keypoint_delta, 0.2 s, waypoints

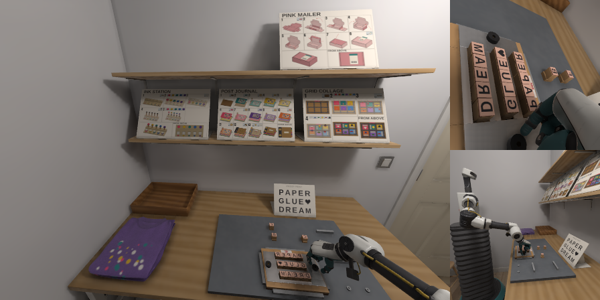R 386 692 409, 0 100 1, -72 -1 69, 18, tips 15 24 124, 15 70 125, 6 44 74, -10 40 66, -21 39 59. Base. Camera 757, 0 37 93, 100 0 0

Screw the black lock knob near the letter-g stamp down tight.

R500502502506500523494500477t500500500i500499500m500499500r500500500l500500499 B500500500
